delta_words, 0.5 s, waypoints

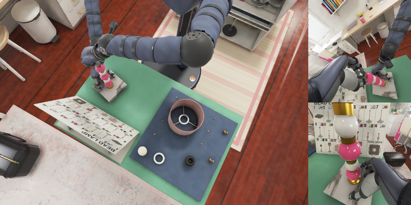R -264 1038 443, 45 81 -37, -64 0 -77, 59, tips 16 -4 124, 15 97 125, 6 43 75, -10 41 66, -22 39 59. L -250 784 431, 0 100 0, 97 0 -24, 19, tips 21 -29 124, 24 -65 126, 5 -62 124, -10 -40 58, -21 -41 52. Base. Camera 1081, 0 95 30, 100 0 0

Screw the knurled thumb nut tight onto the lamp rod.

R left 1 down 12 away 2 tipleft 1 close 15t491513501i499499500m500500500r500500500l500500500 L left 2 down 1 cw 9 close 15t494467485i497520492m501513494r499498498l500500499 B500500500
